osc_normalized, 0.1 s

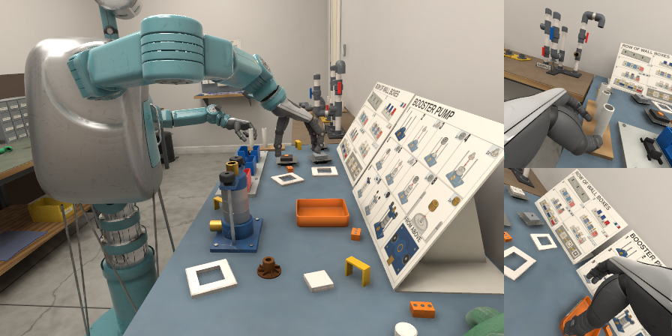R 517 -262 153, 0 0 -100, 100 0 0, 85, tips 15 -3 124, 21 97 125, 4 96 125. L 517 359 50, 16 -80 -57, -98 -19 0, 19, tips 15 -23 124, 15 -71 126, 6 -44 74. Base. Camera 241 -1037 382, 19 93 -31, 97 -22 -7

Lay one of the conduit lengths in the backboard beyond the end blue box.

[0.000, 0.000, 0.000, 0.000, 0.000, 0.000, -0.77, 0.000, 0.000, 0.000, 0.000, 0.000, 0.000, 0.000, 0.000, 0.000, 0.008, -0.021, -0.015, 0.000, 0.000, 0.000, 0.61, 0.000, 0.000, 0.000, 0.000, 0.000, 0.000, 0.000, 0.000, 0.000, 0.000, 0.000, 0.000]
